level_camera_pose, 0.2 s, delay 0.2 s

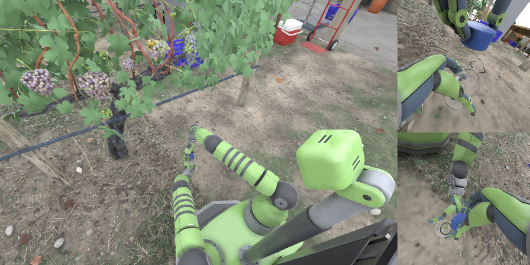R 18 1239 830, 12 97 19, -53 22 -82, 46, tips 15 10 147, 23 71 144, 6 71 144. L 59 1378 835, 61 57 55, 67 0 -74, 77, tips 15 6 145, 23 -84 144, 6 -87 144. Camera 1438, 5 76 65, 100 -6 0
R504810457512597519447522418046t500500500i500500500m500500500 L515845459561557555567500426077t500500500i500500500m500500500

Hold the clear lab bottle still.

R504810457512597519447522418032t501513501i499490498m500495499 L515845459561557555567500426059t501475505i498520497m500513497
